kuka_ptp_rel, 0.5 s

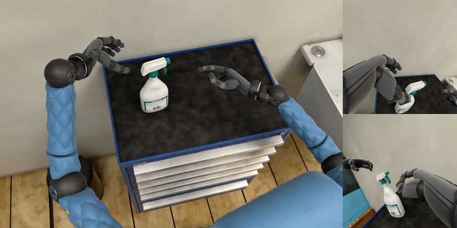R joints 42 31 -33 100 78 -36 34, 572 -56 1158, 2 93 -38, 94 11 32, 0, tips 35 77 94, 30 110 121, 6 40 65, -13 38 60. L joints 73 31 -21 82 68 -84 49, 634 209 1301, 5 -74 -67, -100 -7 0, 73, tips 17 -2 123, 28 -91 124, 6 -91 124, -17 -91 121. Torso joints 432. Camera 35 214 2018, 47 -13 -87, -23 -97 2

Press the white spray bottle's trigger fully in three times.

END
